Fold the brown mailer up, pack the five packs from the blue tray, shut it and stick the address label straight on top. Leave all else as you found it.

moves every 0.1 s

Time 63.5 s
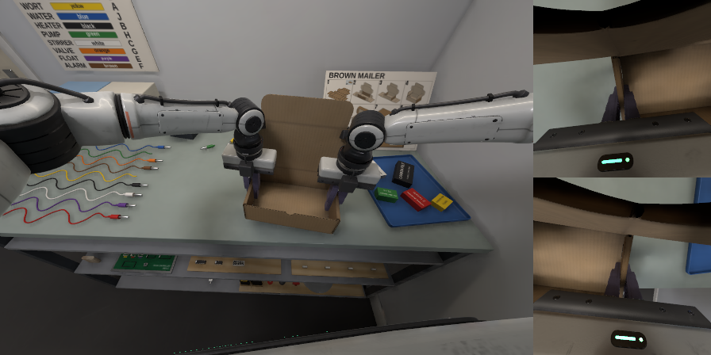C548 R547616327499600499598500481008e610522292 L489615338500600500598500481009e430528297 E494548

R521498499 L519499495500498500500
L505500498
hold
hold
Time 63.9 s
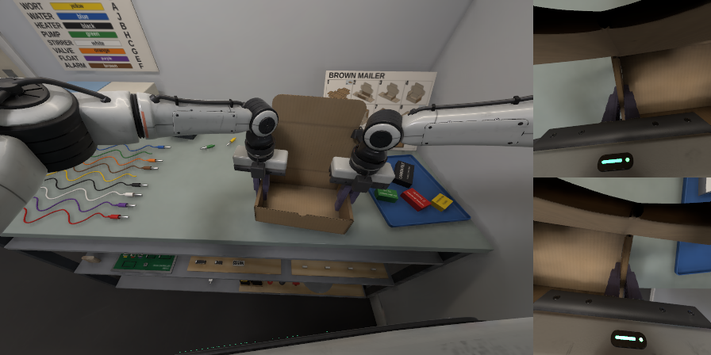C548 R554615327500600499599500483008e614522289 L496614336500600500599500483009e434528298 E494548

R501500500 B501500498
B509500488
B523499472
R502501502500501500500 L500501502 B536499458
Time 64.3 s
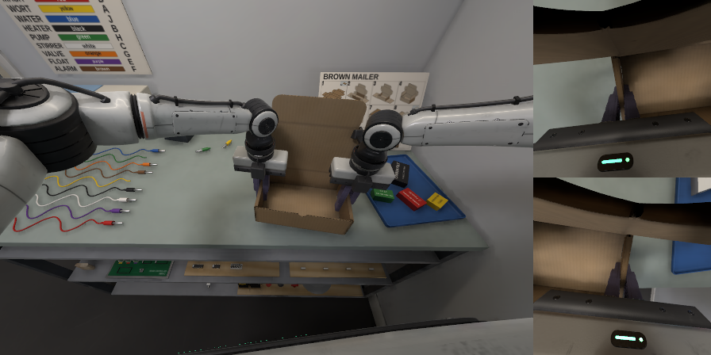C548 R554615327500600500599500483008e614522290 L496614337500600501599500483009e434528299 E494548

B539499454
B531499463
B516499481
L498499498
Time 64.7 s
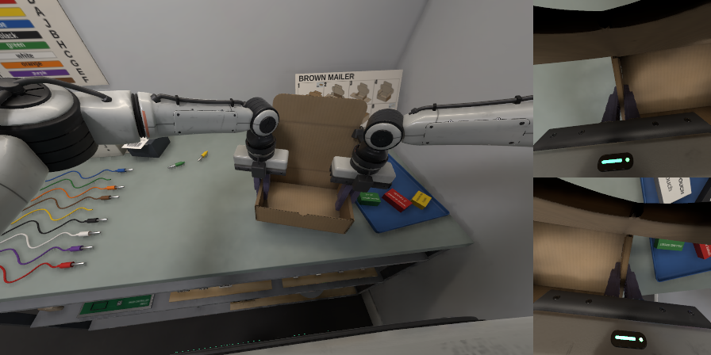C548 R554615326499600499599500483008e614522288 L496614336500600500599500483009e434528297 E494548

R499499499 L497499499
hold
hold
hold
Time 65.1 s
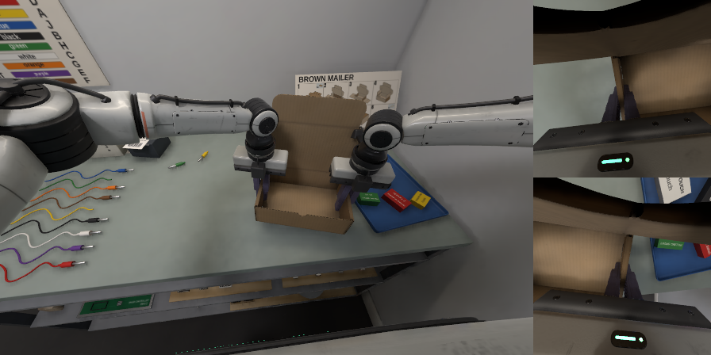C548 R554615327500600500599500483008e614522289 L496614336500600500599500483009e434528298 E494548

hold
R500500500500500500500 L500500500
R500500500 L500500500 E486500
E459500
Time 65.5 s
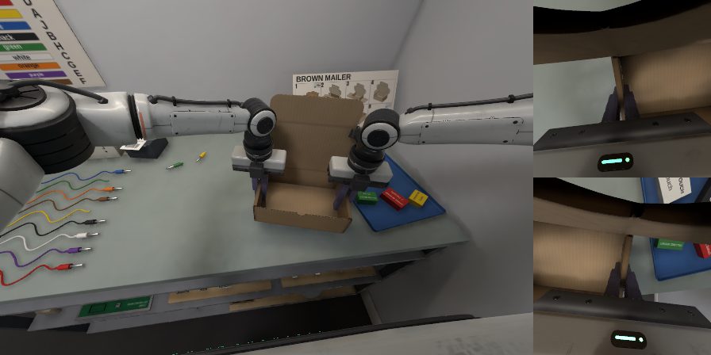C548 R552615328500600499599500486008e612522292 L493614336500600500599500486009e432528296 E492548

E429500
E413500
E418500
E444500
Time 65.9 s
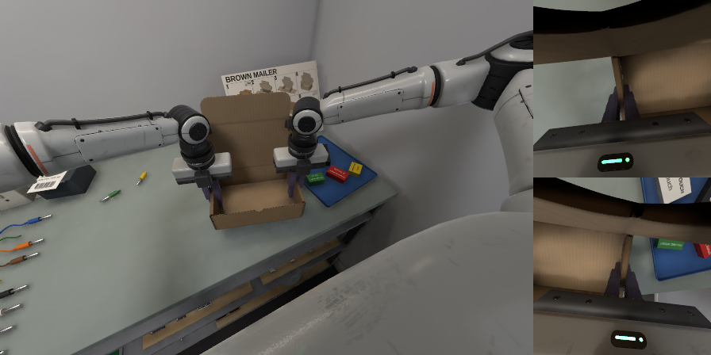C548 R516615340500600499598500520008e586522326 L458614328500600500598500520009e415528270 E473548

hold
hold
hold
hold
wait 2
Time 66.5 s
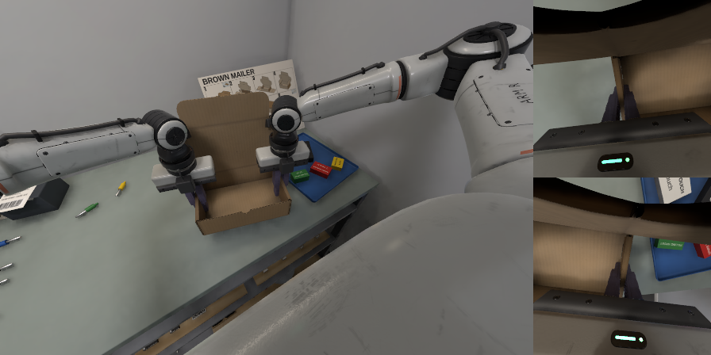C548 R509615341500600499597500526008e579522332 L452614325500600500597500526009e412528264 E469548

R502505501 L501505500
R503510501501501500500 L501510500
R503518501 L500518500
R501523501 L499523499
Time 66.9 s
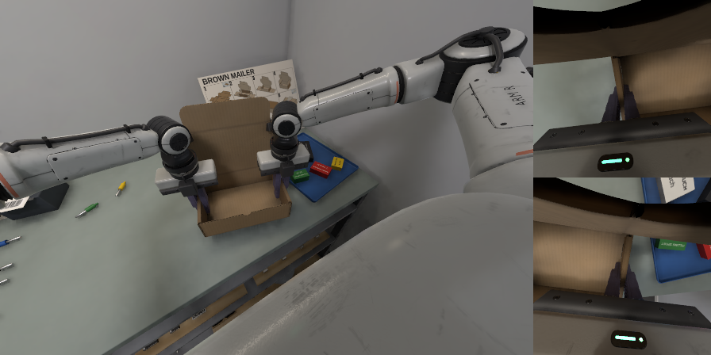C548 R510620341500600500597500526008e579524332 L453619325500600500597500526009e413531265 E469548

R501520501 L499520499
R501513501501501500515 L499513500500500500515
R501506501 L499506499
hold
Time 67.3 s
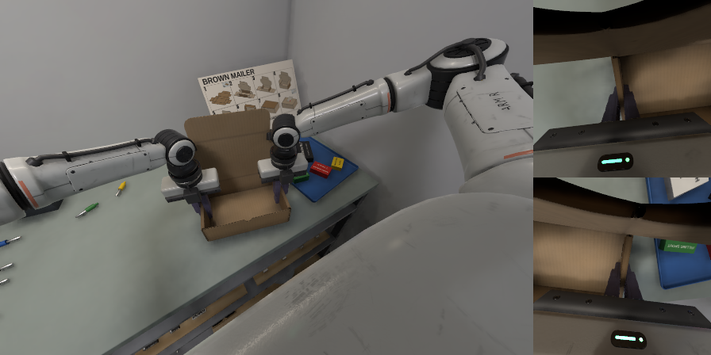C548 R510626341500600500597500526008e578526333 L453625325500600501597500526010e413534265 E469548

hold
R500501500
L500500501
R500497500 L500497501
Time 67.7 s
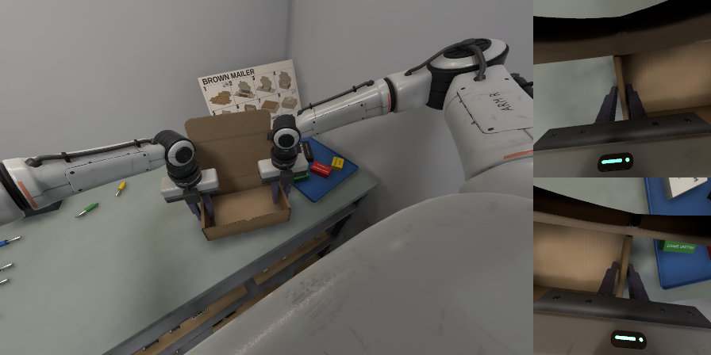C548 R510626341500600500597500525023e578526333 L452625325500600500597500526024e413534265 E469548

R500479500 L500480500
R499459500e508482495 L500461500e497476497
R500450499e508478493 L500452500e497471497
R502452502 L497455498e496475495
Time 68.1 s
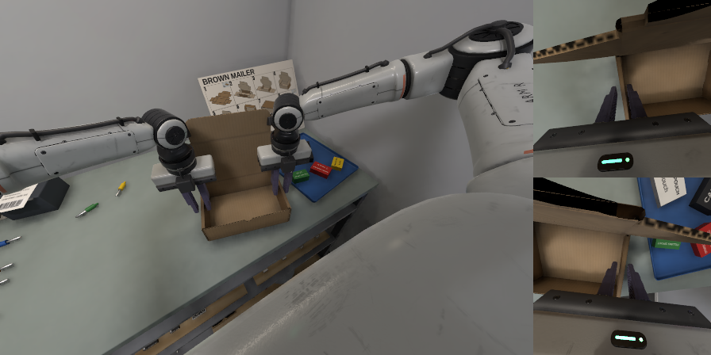C548 R510611341500600501597500525023e581520331 L452611325500600501597500526024e412526264 E469548

R512465515 L481470491e483484487
R523479528499501499500 L464485484e471491479
R528485534499502499500 L456493481e468493475
R528486536500502500500 L455493481e470493473
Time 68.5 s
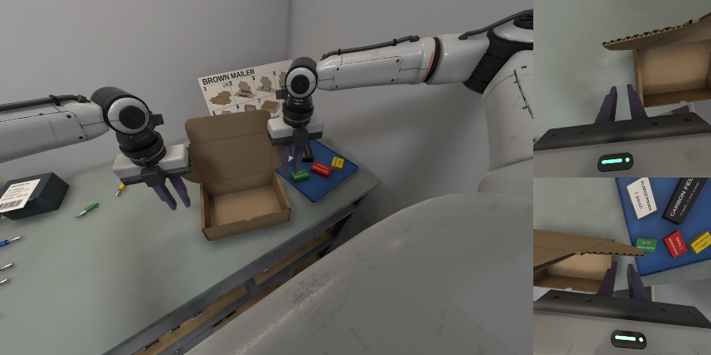C548 R517600349500600500597500524023e588518327 L442602320500600501597500526024e402520255 E469548

R526486537 L455493480e472495472
R524487539500501499500 L458494481
R520488541500502499500 L474497488
R517490543501502499500 L491499496
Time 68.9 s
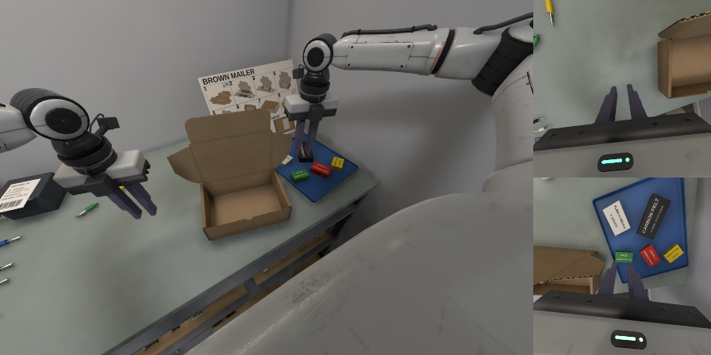C548 R529593368500600499598501522023e591518326 L423599312501600501597499526024e392519245 E469548

R516490544
R516490544501501500500
R515489543501502500500e479495509
R514490540501502499500
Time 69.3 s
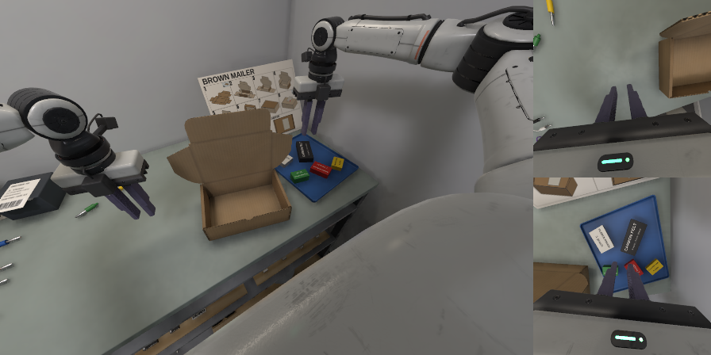C548 R536589387499600499598501520023e583518329 L423599312500600500597500526024e391519245 E469548

R508493526
hold
hold
R500500500
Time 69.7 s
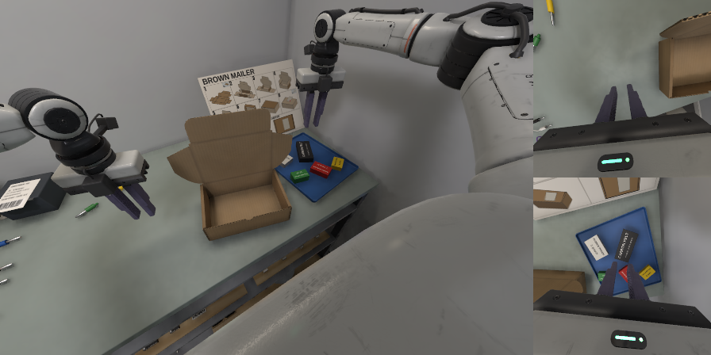C548 R538587394500600500598500519023e579517331 L423599312500600500597500526024e391519245 E469548

hold
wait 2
L500500499
hold
hold
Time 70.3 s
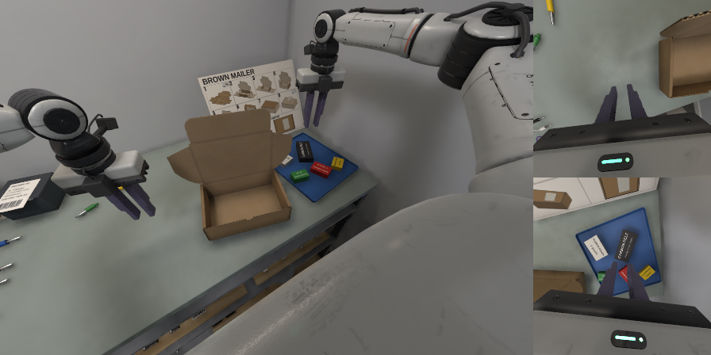C548 R538587394500600500598500519023e579517331 L423599311500600500597500526024e391519244 E469548

hold
R512509496501507500534
R524518492501514500500
R529521490502516500500
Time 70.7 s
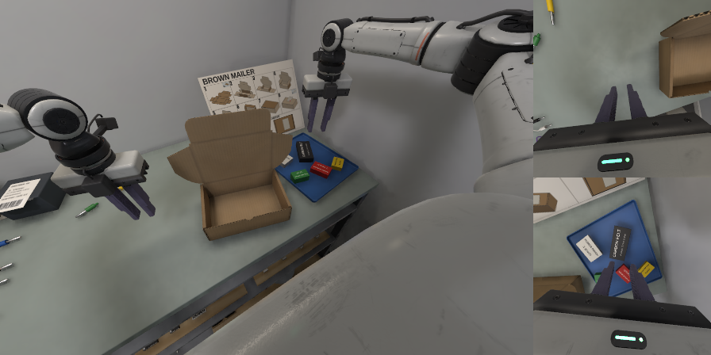C548 R544592391500600501600499506046e584519329 L423599311500600500597500526024e391519244 E469548

R528520490502516500500
R528519490502516500500
R528519490502516500500
R528520490501515500500
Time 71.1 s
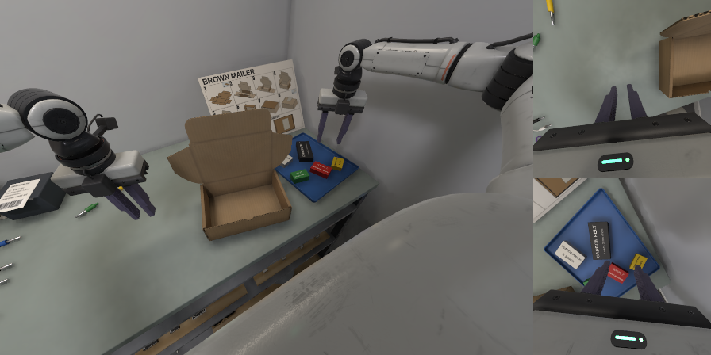C548 R555600388501600504599500484057e597523323 L423599311500600500597500526024e391519244 E469548

R528521490501515500500
R528520490502516500500
R526518491502515500500
R517511494501509499500
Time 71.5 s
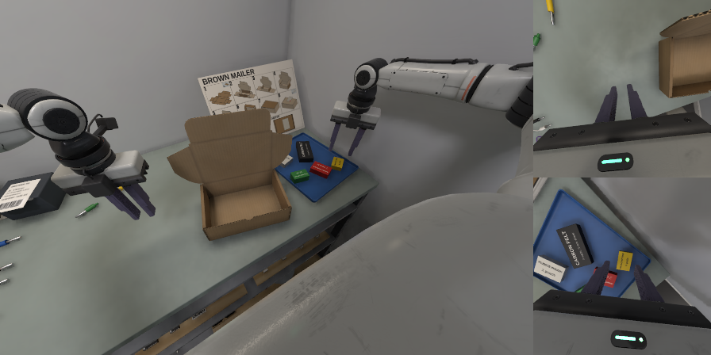C548 R568609383502600507592500460057e606528317 L423599311500600500597500526024e391519244 E469548

hold
hold
hold
R501514500
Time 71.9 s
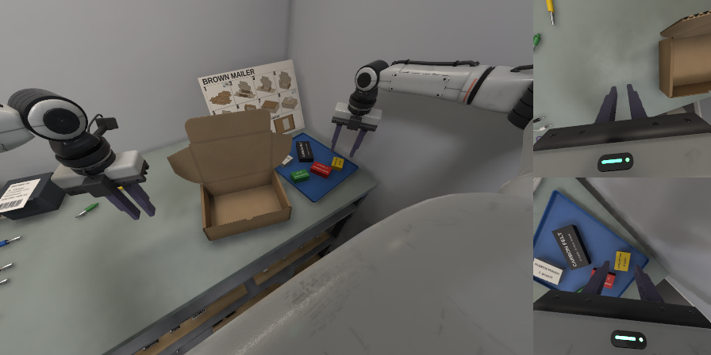C548 R568610383503600507591500459057e606528316 L423599311500600500597500526024e391519244 E469548

R501527500
R500531500
R500529501500500501500
R500522500
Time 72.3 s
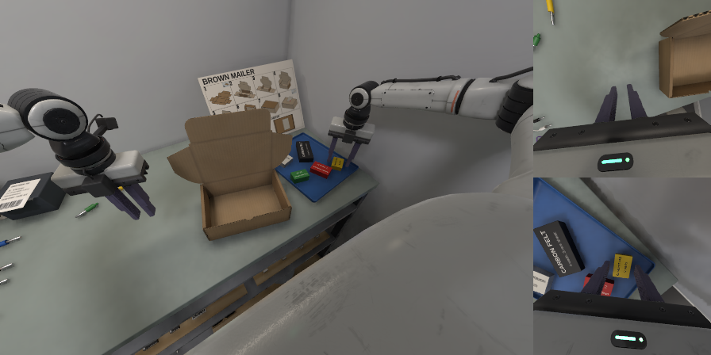C548 R569623383503600506591500459057e604531318 L423599311500600500597500526024e391519244 E469548

R500514500
R499506500
R500502500
hold
R500500500500500500497
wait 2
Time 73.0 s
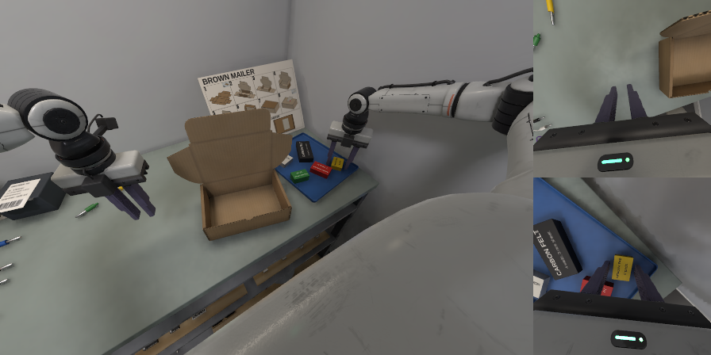C548 R569625383503600506591500459057e604532319 L423599311500600500597500526024e391519244 E469548

hold
hold
R500500500500500500497
hold
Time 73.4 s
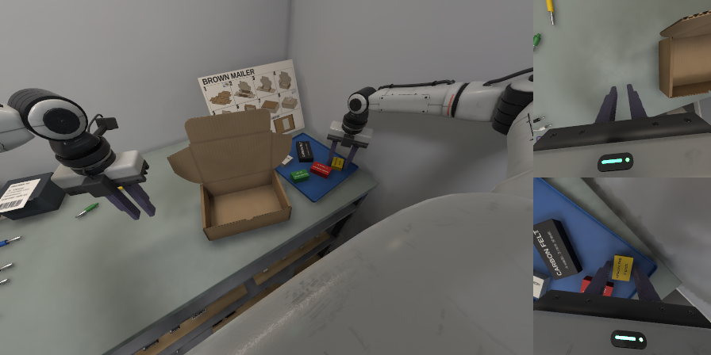C548 R569625383503600506591500459051e604532319 L423599311500600500597500526024e391519244 E469548

R500500500500500500497
hold
R500500500500500500497
hold
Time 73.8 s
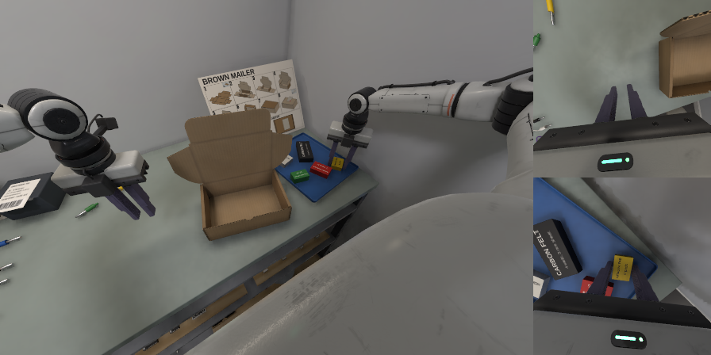C548 R569625383503600506591500459045e604532319 L423599311500600500597500526024e391519244 E469548

R500500500500500500497
hold
R500500500500500500497
hold
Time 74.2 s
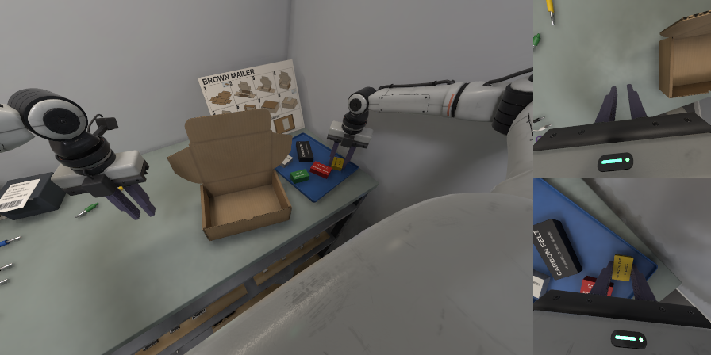C548 R569625383503600506591500459040e604532319 L423599311500600500597500526024e391519244 E469548

R500500500500500500497
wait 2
R500496500
R499480500
R498462500
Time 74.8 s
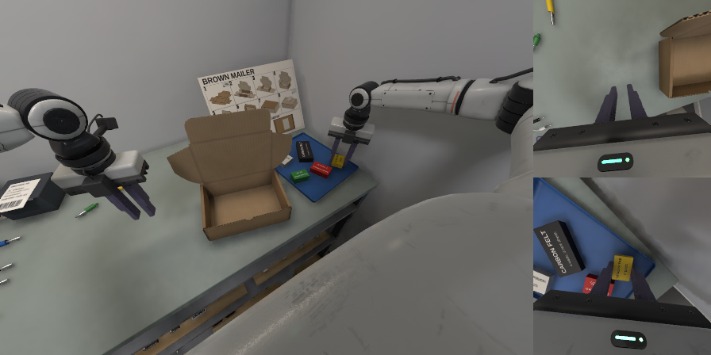C548 R568619383503600506591500459039e605531318 L423599311500600500597500526024e391519244 E469548

R495455497
R492458495
R495475496
R498492499
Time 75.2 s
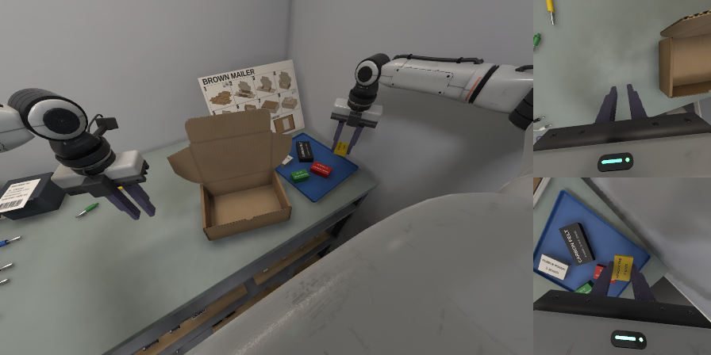C548 R566605382503600507591500459039e607529316 L423599312500600500597500526024e391519245 E469548

hold
R500501500
hold
hold
R482499485500496500500
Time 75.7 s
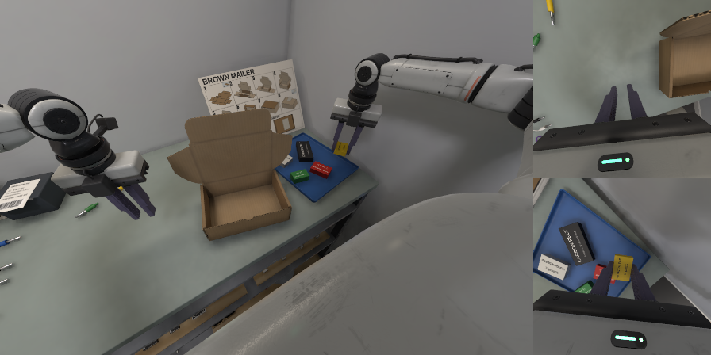C548 R565605381503600506592500460039e607529316 L423599311500600500597500526024e391519244 E469548

R463498470500492500500e500495499
R455497465500491500500e497493502 L499500500
R455497465500491500500
R456498465500491500500
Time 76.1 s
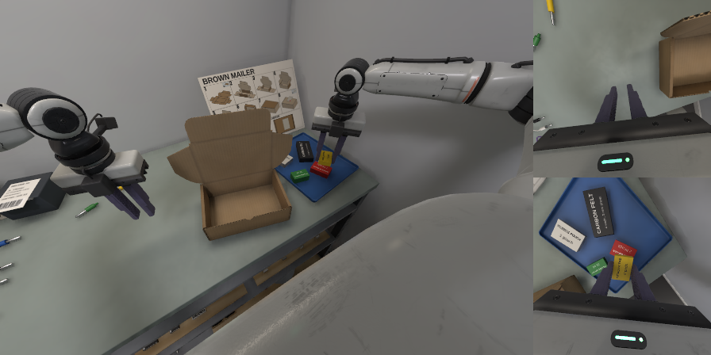C548 R549604368502600507596500471039e606527317 L423599312500600500597500526024e391519244 E469548

R457498465499491500500
R456497465499491500500
R456498465499490501500
R455498466499490501500e474488516
